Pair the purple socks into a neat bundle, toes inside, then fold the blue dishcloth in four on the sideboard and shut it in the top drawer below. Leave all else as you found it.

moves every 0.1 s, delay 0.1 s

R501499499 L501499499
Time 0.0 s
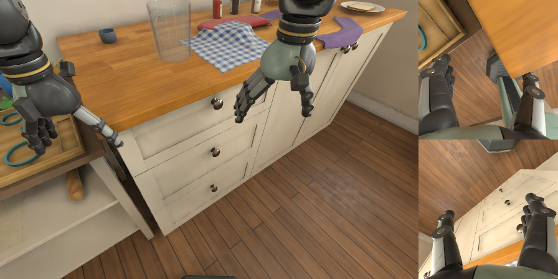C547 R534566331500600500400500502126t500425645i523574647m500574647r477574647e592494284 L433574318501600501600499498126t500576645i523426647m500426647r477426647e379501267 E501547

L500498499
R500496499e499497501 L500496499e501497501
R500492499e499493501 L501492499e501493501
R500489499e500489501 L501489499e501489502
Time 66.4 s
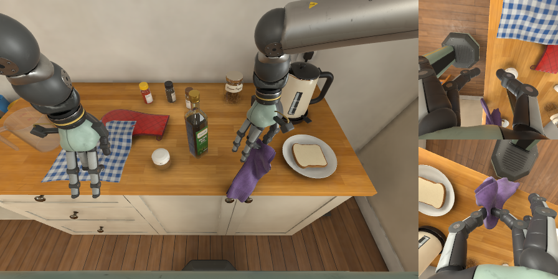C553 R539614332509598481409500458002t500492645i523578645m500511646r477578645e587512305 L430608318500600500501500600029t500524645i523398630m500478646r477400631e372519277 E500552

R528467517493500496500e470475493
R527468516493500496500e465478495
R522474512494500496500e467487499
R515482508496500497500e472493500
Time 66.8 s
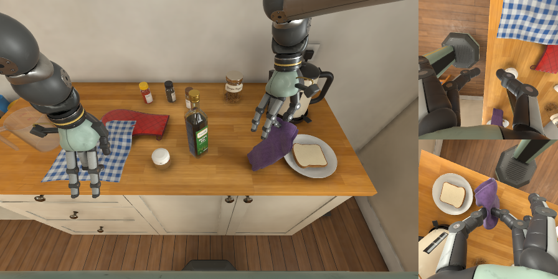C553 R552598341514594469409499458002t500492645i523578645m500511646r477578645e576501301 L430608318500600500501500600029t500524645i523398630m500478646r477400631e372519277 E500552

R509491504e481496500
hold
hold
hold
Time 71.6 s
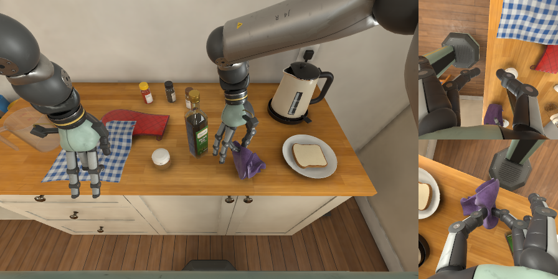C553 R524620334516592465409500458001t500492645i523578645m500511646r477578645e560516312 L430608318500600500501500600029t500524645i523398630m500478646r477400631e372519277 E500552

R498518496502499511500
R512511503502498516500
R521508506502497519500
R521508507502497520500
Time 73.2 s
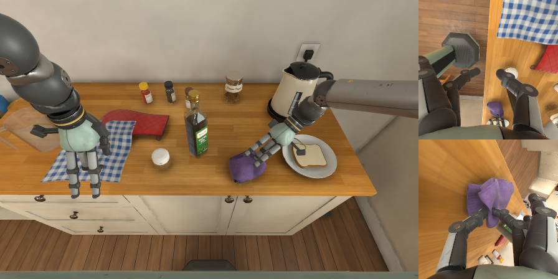C553 R544646343437572470451433444001t500492645i523578645m500511646r477578645e613550301 L430608318500600500501500600029t500524645i523398630m500478646r477400631e372519277 E500552

hold
hold
hold
hold
R500499499
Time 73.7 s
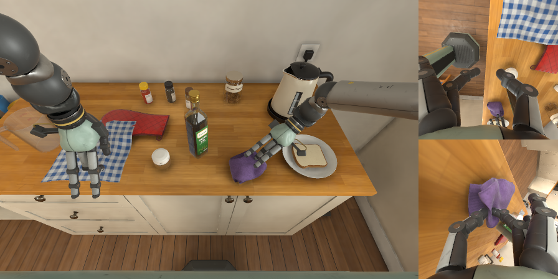C553 R545647343436571470452433444001t500492645i523578645m500511646r477578645e613551300 L430608318500600500501500600029t500524645i523398630m500478646r477400631e372519277 E500552

R499498499
hold
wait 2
Rt500513493i500502499m500479489r500502499
Rt500501497i500512493m500492495r500512493
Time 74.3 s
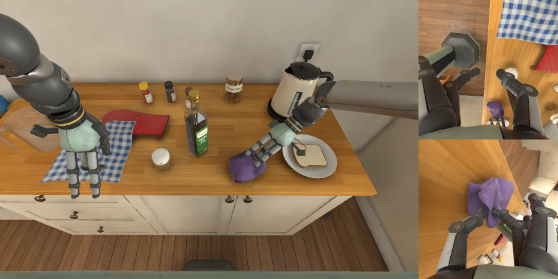C553 R544647343436571470452433444001t500492645i523578645m500511646r477578645e613551300 L430608318500600500501500600029t500524645i523398630m500478646r477400631e372519277 E500552

Rt500486500i500514492m500508500r500514492
Rt500482501i500521486m500514501r500521486
Rt500481501m500516502
Rt500489501i500510492m500510501r500510492
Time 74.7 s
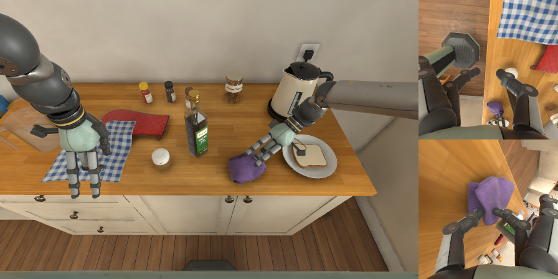C553 R544647343436571470452433444021t500480645i523595635m500519646r477595635e613551300 L430608318500600500501500600029t500524645i523398630m500478646r477400631e372519277 E500552

Rt500495500i500505496m500504500r500505496
Rt500499500
R502495500t500498500m500502500
R506487502
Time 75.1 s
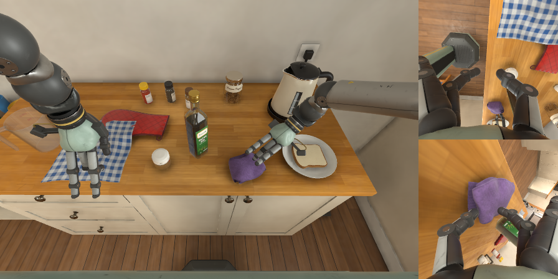C553 R544647343436571470452433444035t500473645i523603629m500525647r477603629e613551300 L430608318500600500501500600029t500524645i523398630m500478646r477400631e372519277 E500552

R510479503
R512474502501499498500
R511473499503498495500
R507474494506497490500e505478493
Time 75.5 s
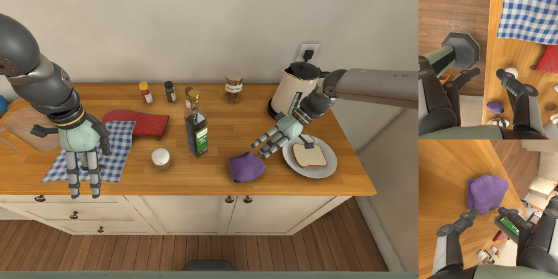C553 R549638344438573471451435442038t500471645i523603629m500527647r477603629e615546299 L430608318500600500501500600029t500524645i523398630m500478646r477400631e372519277 E500552

R504477489508495487500e506479492
R502481487509495486500e501479494
R501483487509495485500
R501483487509495485500
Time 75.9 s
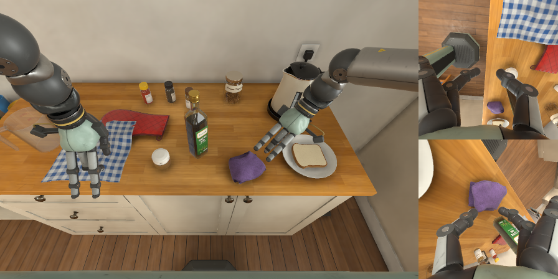C553 R551629340455586477444453432038t500471645i523603629m500527647r477603629e618536294 L430608318500600500501500600029t500524645i523398630m500478646r477400631e372519277 E500552

R501483487509494486500
R501483487508494486500
R502484486508494486500
R502484485509493487500
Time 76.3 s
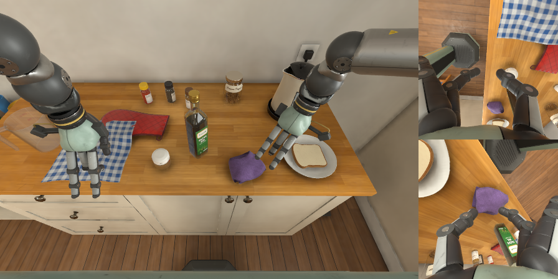C553 R552622335476596487442475422038t500471645i523603629m500527647r477603629e617527292 L430608318500600500501500600029t500524645i523398630m500478646r477400631e372519277 E500552

R504483484509491488500t500504500m500496500
R505483483507489489500t500504499i500499501m500495499r500499501
R507485483506486491500t500509497i500497502m500487496r500497502
R508487483504484494500t500502500i500499500m500498500r500499500e499485492
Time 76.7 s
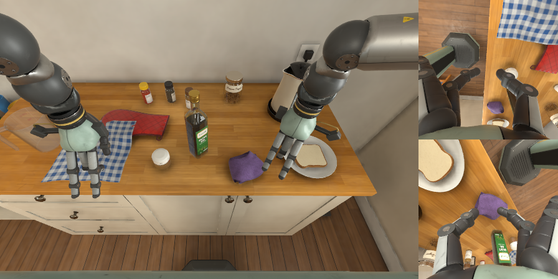C553 R555616329495600497452495412032t500474645i523603629m500523646r477602629e615518290 L430608318500600500501500600029t500524645i523398630m500478646r477400631e372519277 E500552

R509488483502484496500t500505499i500499500m500494499r500499500e504488489
R510489483501483498500t500498501i500502498m500504502r500502498e507493488
R510491485500483500500e509496487
R511492485500482500500m500504501
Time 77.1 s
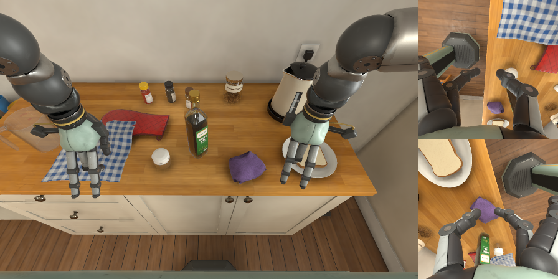C553 R559611322500600500475500403025t500477644i523601630m500519646r477601630e616514285 L430608318500600500501500600029t500524645i523398630m500478646r477400631e372519277 E500552

R510493486500484500500
R508493488500487500500i500501500r500501500
R505495492500491500500
R502497496
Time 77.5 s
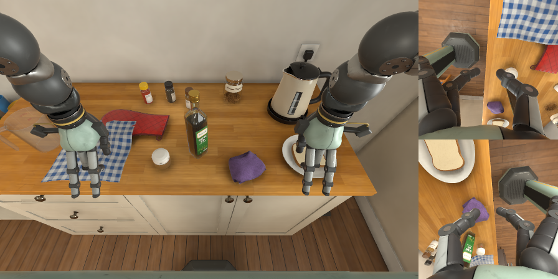C552 R562608318500600500496500400029t500476645i523603629m500522647r477603629e621513279 L430608318500600500501500600029t500524645i523398630m500478646r477400631e372519278 E500552

hold
hold
hold
B499504500
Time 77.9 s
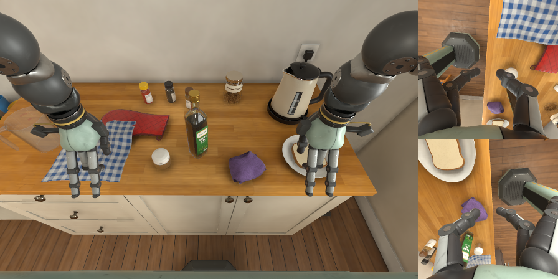C553 R563608317500600500499500400029t500476645i523603629m500522647r477603629e622513278 L430608318500600500501500600029t500524645i523398630m500478646r477400631e372519277 E500552

B498512500
B496521499
B494529499
L495501498500500499500 B492537500
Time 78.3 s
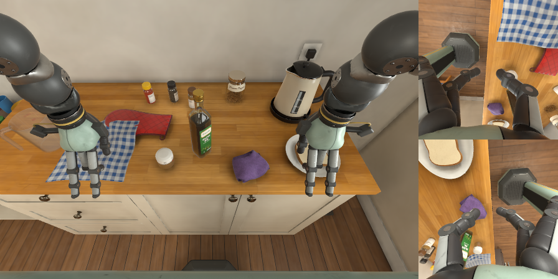C553 R562608317499600500499500400029t500476645i523603629m500522647r477603629e621513278 L429608318499600500501500600029t500524645i523398630m500478646r477400631e372519277 E500552

L496500498 B491544500
B490550499
B489555499
B488559499
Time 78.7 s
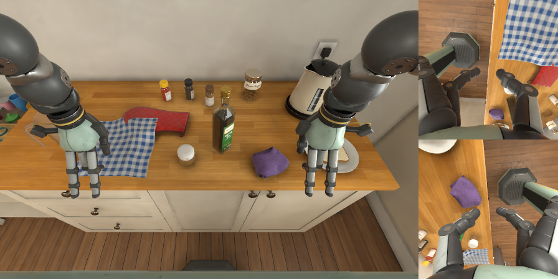C552 R562608317500600500499500400029t500476645i523603629m500522647r477603629e624513279 L430608318500600500501500600029t500524645i523398630m500478646r477400631e374519278 E500552

B487563499
B486567499
B486570499
B486569499
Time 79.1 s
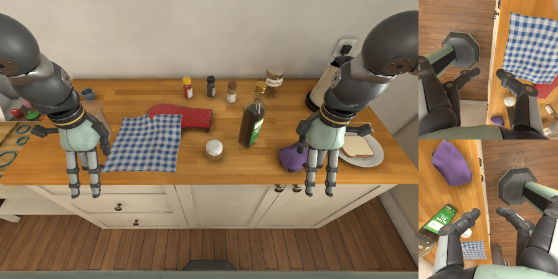C553 R562608317499600500499500400029t500476645i523603629m500522647r477603629e625513279 L430608318500600500501500600029t500524645i523398630m500478646r477400631e375519278 E500552

B486568499
B486567499
B487564499
B488559499
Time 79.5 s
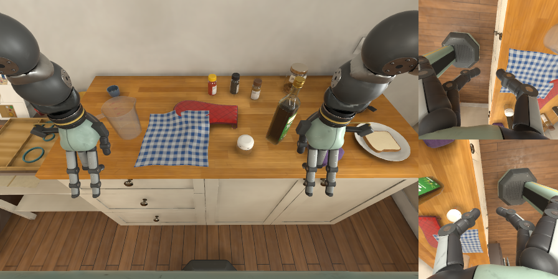C552 R563608317500600500499500400029t500476645i523603629m500522647r477603629e626513279 L430608318500600500501500600029t500524645i523398630m500478646r477400631e376519278 E500552

B489555499
B490550500
B491542500
B492537499
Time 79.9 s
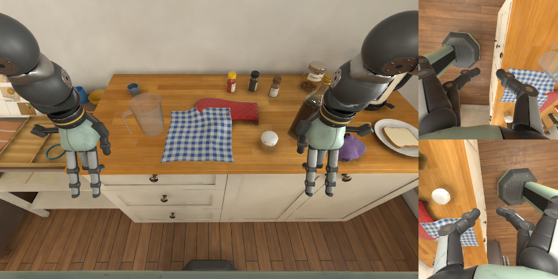C552 R563608317500600500499500400029t500476645i523603629m500522647r477603629e623513278 L431608318500600500501500600029t500524645i523398630m500478646r477400631e373519278 E500552

B494528499
B496520500
B498511500
hold
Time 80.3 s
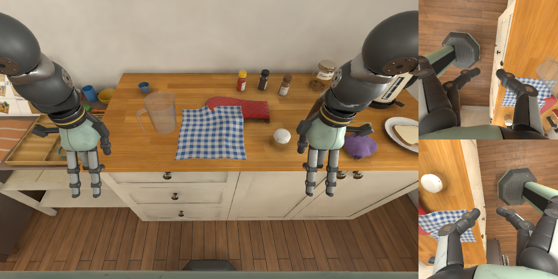C552 R563608317500600500499500400029t500476645i523603629m500522647r477603629e624513278 L431608318500600500501500600029t500524645i523398630m500478646r477400631e374519278 E500552

hold
hold
hold
hold
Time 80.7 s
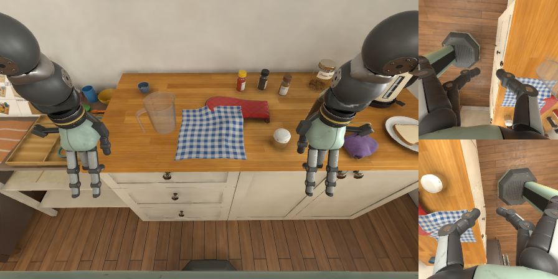C553 R563608317499600500499500400029t500476645i523603629m500522647r477603629e621513278 L430608318500600500501500600029t500524645i523398630m500478646r477400631e371519277 E500552

hold
hold
hold
R501500499
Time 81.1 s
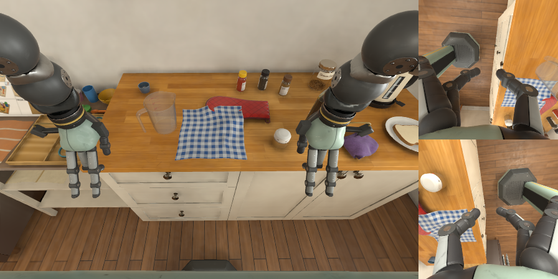C552 R563608317500600500499500400029t500476645i523603629m500522647r477603629e622513278 L430608318500600500501500600029t500524645i523398630m500478646r477400631e372519277 E500552

hold
E500502
E500509
E500514
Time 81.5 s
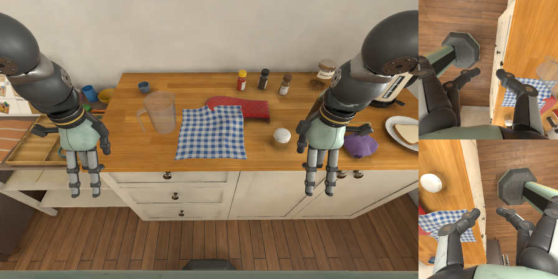C553 R562608317500600500499500400029t500476645i523603629m500522647r477603629e621513278 L430608318500600500501500600029t500524645i523398630m500478646r477400631e372519277 E500552

E500512
hold
hold
hold
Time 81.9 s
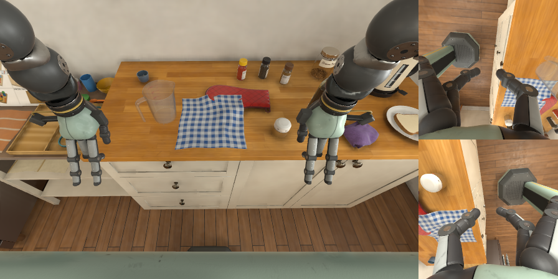C555 R562607318500600500499500400029t500476645i523603629m500522647r477603629e622512279 L430607319500600500501500600029t500524645i523398630m500478646r477400631e372518278 E500555

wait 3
R498501503 L504501501500495500500
R497502507 L507502504501489499500
R495504511500500501500 L510503507501485499500
R494505513 L511503507501482499500
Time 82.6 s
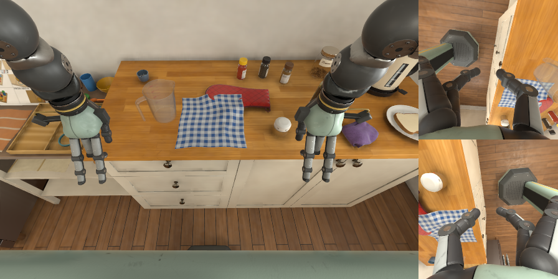C555 R562607319500600500499500400029t500476645i523603629m500522647r477603629e620512281 L432607320500600500493500600029t500524645i523398630m500478646r477400631e373518280 E500555

R495505512 L511503507501482499500
R495504512501500501500 L511503507502482499500
R494504511 L511504506502481499500
R494504511 L512503506501481499500e510497511
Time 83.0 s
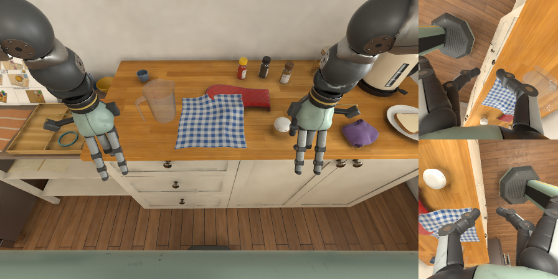C556 R560610324499600500499500400029t500476645i523603629m500522647r477603629e618513284 L436609323502600501470499595029t500524645i523398630m500478646r477400631e376518284 E500555

R495504511500500501500 L511503507501482499500
R495505512 L511503507501482499500
R495505512500500501500 L511504506501481499500
R495504511 L511504507501481499500
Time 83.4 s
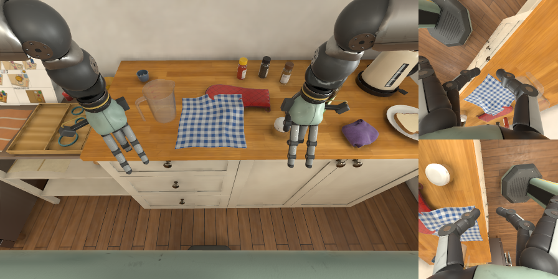C556 R557612331497600500499500400029t500476645i523603629m500522647r477603629e614514289 L441611327502600504441498581029t500524645i523398630m500478646r477400631e379518288 E500555

R495504511501500501500 L510503506502482499500
R494504511 L510503506502482499500
R494504511500500501500e490500509 L511503506501482499500
R494504511e490501509 L512503507501481499500
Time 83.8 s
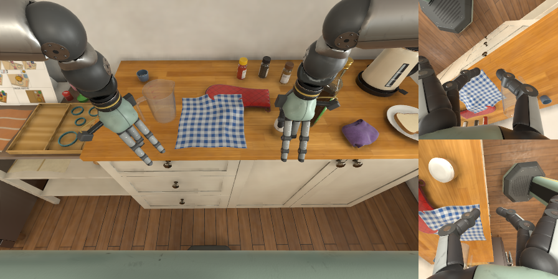C556 R555614335496600500499500400029t500476645i523603629m500522647r477603629e611515292 L445613329502600506423498564029t500524645i523398630m500478646r477400631e383519292 E500555

R495504512e494508510 L511504507501482499500
R495505512501499501500e496513511 L511504508502482500500
R494505512e494510510 L511504508502482500500
R494505512500500501500 L512504508502481499500
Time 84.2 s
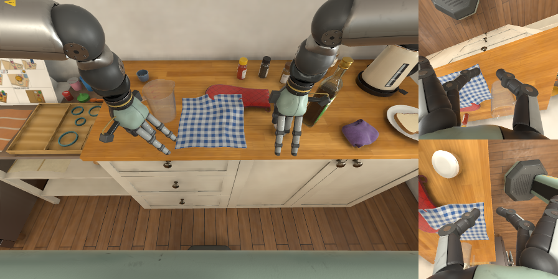C556 R552617342495600500500500400029t500476645i523603629m500522647r477603629e609518296 L451615334501600508407498536029t500524645i523398630m500478646r477400631e388519297 E500555

R494505512 L512504509502481499500e516501512
R494505513 L512505510502482500500
R493506513 L513506511502482500500
R493506513 L513506512503482500500
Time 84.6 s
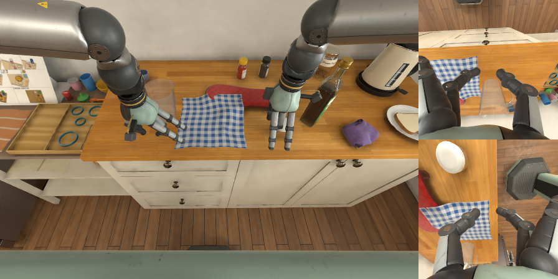C556 R550619347494600500500500400029t500476645i523603629m500522647r477603629e604520300 L456617338500599510401498511029t500524645i523398630m500478646r477400631e395519302 E500555

R493506514501500501500 L513507513503482501500
R493506514 L513507513503482501500
R494506514 L514507514503482501500
R493507513 L514507515504482501500e526502513
